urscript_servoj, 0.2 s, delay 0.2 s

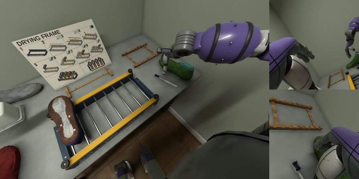R joints 95 78 -91 121 43 -68 84, 457 -343 140, -2 5 -100, 88 -47 -4, 94, tips 15 -8 124, 21 101 125, 4 102 125, -13 102 121. L joints 28 55 27 92 131 -90 -60, 402 342 332, 25 -66 -71, -25 66 -71, 93, tips 15 7 125, 21 -100 125, 3 -101 126, -13 -101 122. Torso joints 468. Base. Head -23 57. Camera 133 -27 542, 50 -21 -84, -39 -92 0
servoj([1.6597, 1.3588, -1.5896, 2.1088, 0.7484, -1.1868, 1.4612]) # right
rq_move(5) # right
set_thumb([0.015, -0.008, 0.124]) # right
set_index([0.021, 0.101, 0.125]) # right
set_middle([0.004, 0.102, 0.125]) # right
set_ring([-0.013, 0.102, 0.121]) # right
servoj([0.4939, 0.9593, 0.4673, 1.6087, 2.2874, -1.5621, -1.0497]) # left
rq_move(9) # left
set_thumb([0.015, 0.007, 0.125]) # left
set_index([0.021, -0.100, 0.125]) # left
set_middle([0.003, -0.101, 0.126]) # left
set_ring([-0.013, -0.101, 0.122]) # left
set_torso([0.468])
set_base([0.000, 0.000, 0.0000])
set_head([-0.3997, 1.0011])

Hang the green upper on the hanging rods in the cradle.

servoj([1.6655, 1.3598, -1.5986, 1.9494, 0.7519, -1.2544, 1.5968]) # right
rq_move(4) # right
rq_move(8) # left
set_index([0.021, -0.101, 0.125]) # left
set_middle([0.003, -0.102, 0.126]) # left
